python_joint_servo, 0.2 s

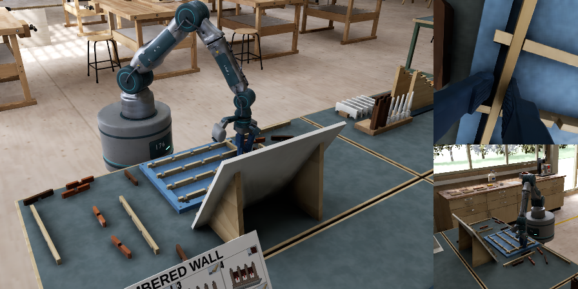R joints -11 41 109 -3 32 -144, 538 90 14, -1 -3 -100, -39 -92 4, 18. Torso joints 170. Base. Camera 1267 -1145 825, -50 72 -47, 82 57 0
arm.servo_j([-0.190, 0.708, 1.901, -0.055, 0.552, -2.505])
arm.gripper.move(0.018)
torso.move(0.170)
base.move(0.000, 0.000, 0.000)

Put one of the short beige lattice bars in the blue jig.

arm.servo_j([-0.188, 0.708, 1.902, -0.055, 0.550, -2.508])
arm.gripper.move(0.026)
